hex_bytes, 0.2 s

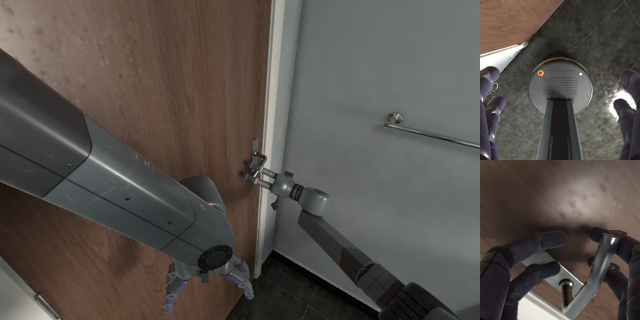R 49 580 755, -80 -2 59, -43 -67 -60, 30, tips 22 -2 164, 22 47 176, -22 48 177, -22 -9 166. L -69 547 279, 0 100 0, 99 0 16, 151, tips 22 88 176, 22 -88 176, -22 -88 176, -22 88 176. Camera 1539, 0 57 82, 100 0 0

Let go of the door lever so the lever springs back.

80E88A7F580D7FD9D588C7FF6DF81280087881F8008D78068007118018007FF800800800800000800800800800800800800800800800800800
